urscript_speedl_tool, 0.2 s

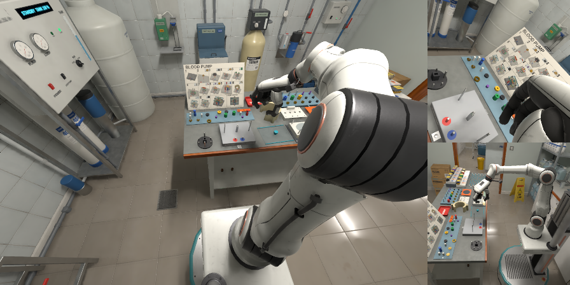R 235 437 558, 0 100 -2, -63 1 78, 25, tips 23 33 155, 24 97 157, 9 61 105, -14 57 94, -30 55 85. Base. Camera 671, 0 77 64, 100 0 0

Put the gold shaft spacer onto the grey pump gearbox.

speedl(in_tool([0.053, 0.194, 0.117, 0.00, 0.01, -0.39]), a=5)
rq_move(213)
set_thumb([-0.001, 0.010, 0.002])
set_index([0.000, 0.000, 0.000])
set_middle([0.000, 0.000, 0.000])
set_ring([0.000, 0.000, 0.000])
set_little([0.000, 0.000, 0.000])
set_base([0.000, 0.000, 0.00])
